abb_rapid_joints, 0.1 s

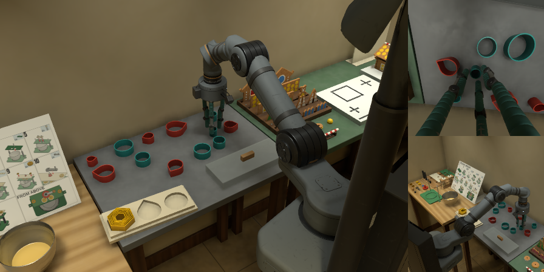R joints 22 -6 55 63 -20 73 -75, 665 -185 40, 0 1 -100, -62 79 1, 37. Torso joints 723. Base. Camera -233 677 944, 59 -53 -61, -68 -73 -2
MoveAbsJ [22.0,-6.4,55.4,62.9,-19.7,73.0,-74.5], vmax, fine, tool0;
g_MoveTo 37.3;
Set_torso [722.9];
Set_base [0.0,0.0,0.0];

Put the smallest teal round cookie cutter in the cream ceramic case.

MoveAbsJ [22.1,-6.4,56.1,63.7,-19.0,71.0,-73.9], vmax, fine, tool0;
g_MoveTo 36.8;
Set_base [0.0,-0.2,0.0];
